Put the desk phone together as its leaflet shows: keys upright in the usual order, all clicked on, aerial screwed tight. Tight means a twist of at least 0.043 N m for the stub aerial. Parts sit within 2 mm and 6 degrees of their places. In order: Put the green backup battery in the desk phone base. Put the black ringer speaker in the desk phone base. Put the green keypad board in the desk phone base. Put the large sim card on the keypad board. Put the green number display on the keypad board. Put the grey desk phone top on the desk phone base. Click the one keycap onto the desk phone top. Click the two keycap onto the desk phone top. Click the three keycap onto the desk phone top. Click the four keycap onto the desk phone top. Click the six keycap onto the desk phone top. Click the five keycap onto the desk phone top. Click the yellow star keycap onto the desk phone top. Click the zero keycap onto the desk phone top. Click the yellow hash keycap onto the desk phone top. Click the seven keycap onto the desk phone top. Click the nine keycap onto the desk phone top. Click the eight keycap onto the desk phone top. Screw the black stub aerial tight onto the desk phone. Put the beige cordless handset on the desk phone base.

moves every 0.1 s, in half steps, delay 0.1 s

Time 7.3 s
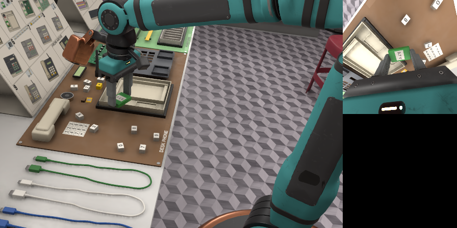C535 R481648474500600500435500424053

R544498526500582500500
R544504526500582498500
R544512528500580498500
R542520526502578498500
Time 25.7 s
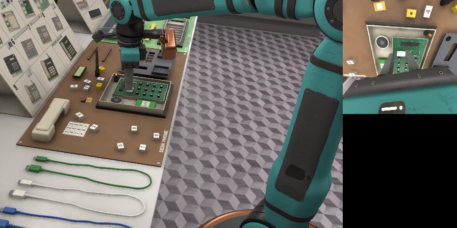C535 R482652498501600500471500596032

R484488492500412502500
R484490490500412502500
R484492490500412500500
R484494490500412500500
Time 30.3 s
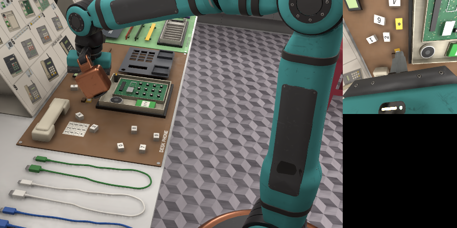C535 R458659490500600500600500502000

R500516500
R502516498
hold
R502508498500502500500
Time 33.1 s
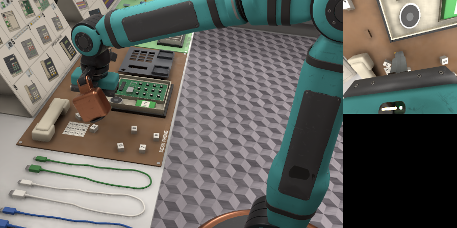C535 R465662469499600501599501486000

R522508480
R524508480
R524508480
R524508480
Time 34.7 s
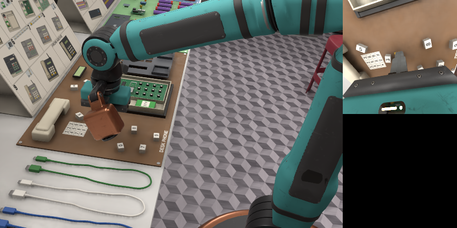C535 R473662453500600501599500486000

R500508472
R500508472
R500508470
R500508470
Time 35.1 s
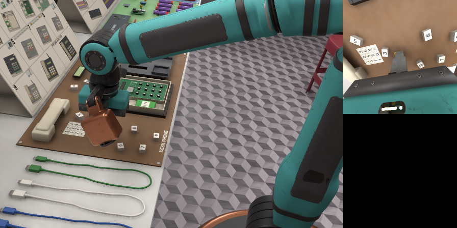C535 R472662448500600501599500486000

R498508472
R498508472
R498508472
R500508470
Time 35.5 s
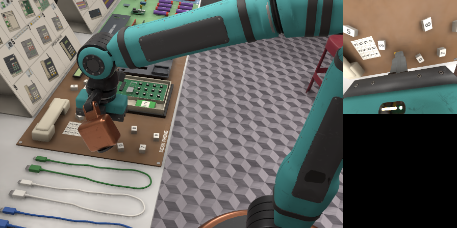C535 R472662444500600501599500486000

R500508470
R500508472
R500508480
hold
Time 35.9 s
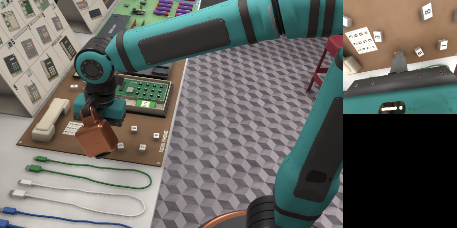C535 R471662439500600501599500486000

hold
hold
R502508488
R500508480
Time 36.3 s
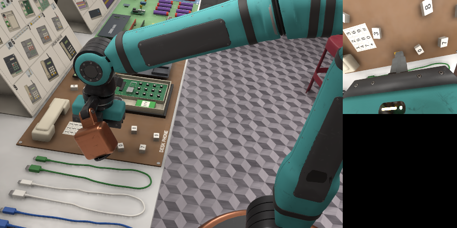C535 R471662438500600501599500486000

R500508472
R500508472
R500508472
R500508476
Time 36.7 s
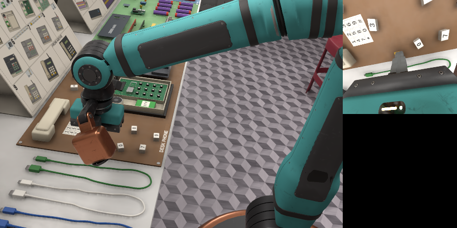C535 R471662433500600501599500486000

R500508484
hold
R502508496
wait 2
R502502496
R502494498
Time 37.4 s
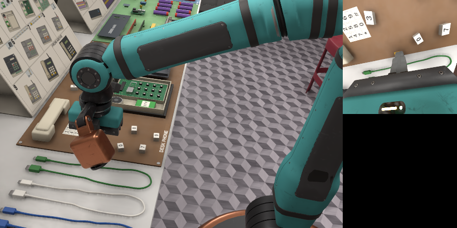C535 R471662431500600501599500486000

R502488502
R502484506500500500525
R502486504
hold
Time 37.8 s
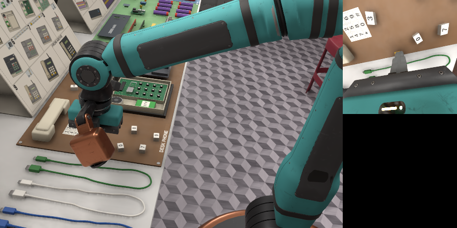C535 R471660431500600500599500486002

hold
hold
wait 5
R494500482
R488502466
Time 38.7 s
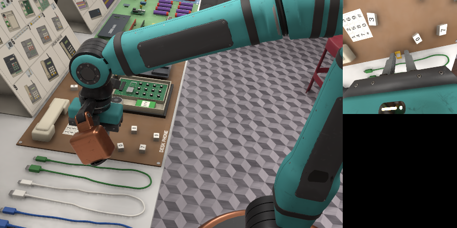C535 R471660431500600501599500486025

R488506468
R496510484
R500512498
R502510504
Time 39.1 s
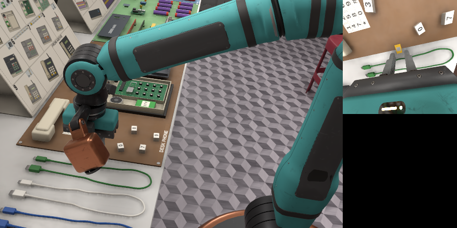C535 R469661427500600501599500486025

R502506504
hold
hold
hold
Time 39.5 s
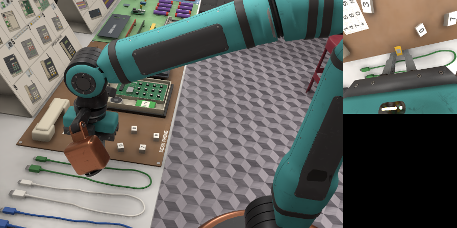C535 R469663427500600501599500486025

hold
R502498500500500500497
hold
R502498500500500500497
hold
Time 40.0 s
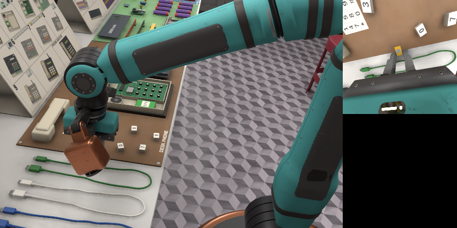C535 R469663427500600501599500486019

R502498500500500500497
hold
R502498500500500500497
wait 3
R502480504
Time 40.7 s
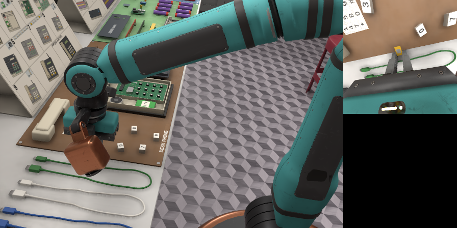C535 R469663427500600501599500486015

R504464512498500502500
R510454542494500502500
R519456572488500502500
R523462600486500502500
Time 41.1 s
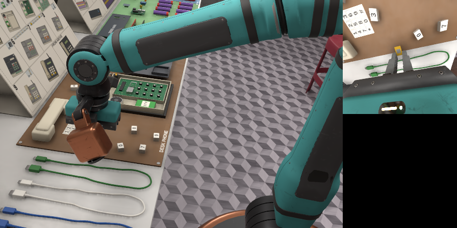C535 R470657432500600498599500486015

R525470612486500502500
R527480618486500502500
R527486618484500502500
R527490620484500502500
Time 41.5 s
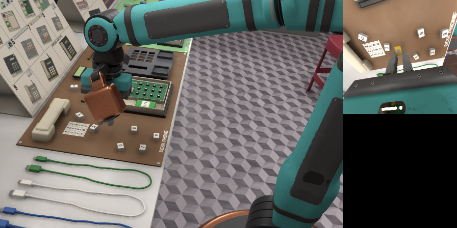C535 R474652453498599487599500487015

R527492620486500502500
R529496620486500500500
R529498620486500500500
R527504620486500500500
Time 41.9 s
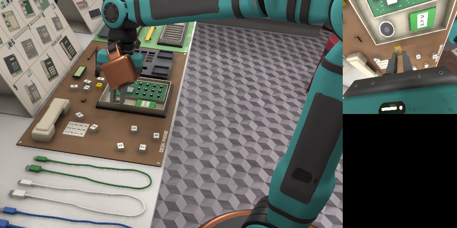C535 R479650475497597476599500487015

R527506618486500502500
R527512614486500502500
R525516608486500502500
R519522584490500500500
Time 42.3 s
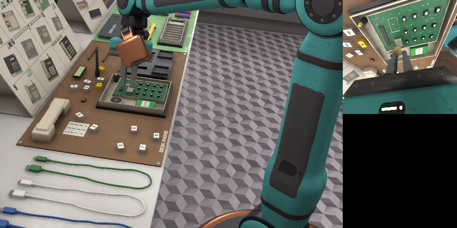C535 R484652499495594465599501487015

R513522556494500500500
R506514526
hold
R502500500
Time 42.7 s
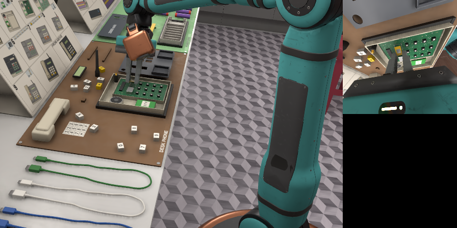C535 R485656507495593462599500487015

hold
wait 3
R502502496500502500500
R502506496
R502506496
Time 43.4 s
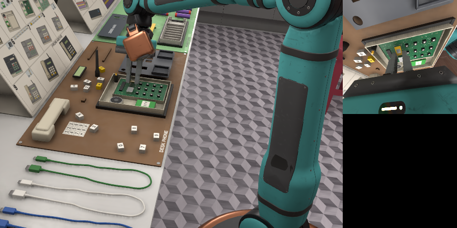C535 R485656507495593463599500486015

R500502498
R500500500
R500498502
R502498502
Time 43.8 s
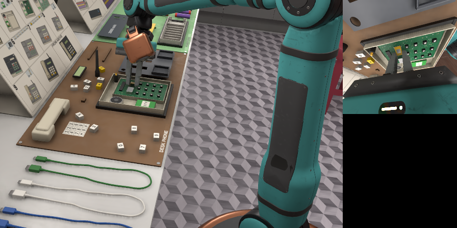C535 R485657507495593463599500486015

R502498502500500500496
R502498500502500500509
hold
hold
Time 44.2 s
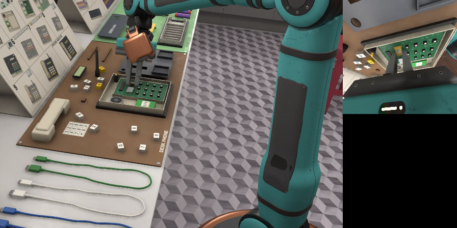C535 R485657507494593463599500486015

hold
hold
R502498500500500500510
R502498500500500500508
hold
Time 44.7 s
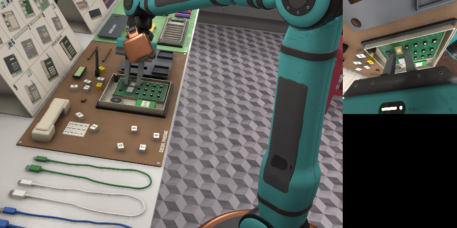C535 R486657507495593463599500486025

hold
hold
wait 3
R506492502516500498500
R514488506534500494500
